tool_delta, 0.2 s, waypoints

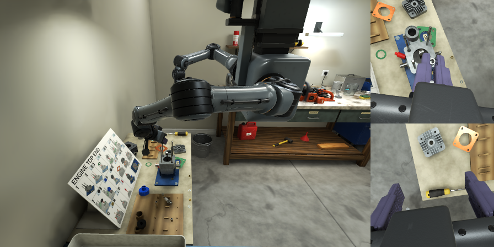R -42 471 1155, 0 96 -27, -100 0 1, 94. L -106 505 780, 34 71 61, 87 0 -49, 8. Base. Camera 772, 0 46 89, 100 0 0

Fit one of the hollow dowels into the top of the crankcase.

R500500499 L508514528498501502498 B500500500
